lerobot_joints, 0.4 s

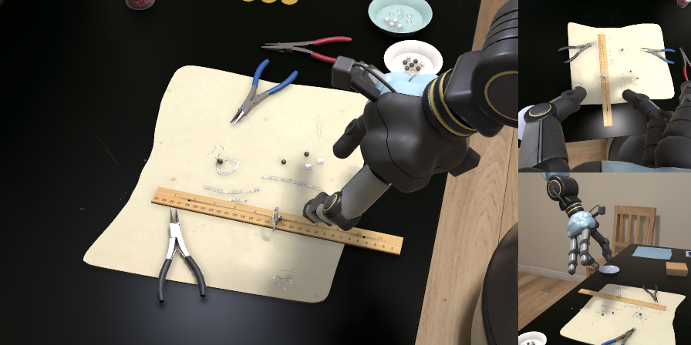R joints -36 44 -41 130 60 -5 89, 636 -122 128, 33 -48 -81, -78 -63 6, 64, tips 0 -45 176, 30 124 157, 0 42 178, -30 122 159. Torso joints 516. Camera 972 359 832, -29 -57 -77, -87 48 -3
{"j1.pos": -36.4, "j2.pos": 44.1, "j3.pos": -41.0, "j4.pos": 129.5, "j5.pos": 59.5, "j6.pos": -5.0, "j7.pos": 88.7, "grip.pos": 42, "thumb_x.pos": 0.0, "thumb_y.pos": -44.6, "thumb_z.pos": 175.8, "index_x.pos": 30.3, "index_y.pos": 124.3, "index_z.pos": 156.8, "middle_x.pos": 0.0, "middle_y.pos": 42.2, "middle_z.pos": 178.1, "ring_x.pos": -30.3, "ring_y.pos": 122.0, "ring_z.pos": 159.4, "t1.pos": 515.7}

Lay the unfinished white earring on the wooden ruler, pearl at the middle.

{"done": true}
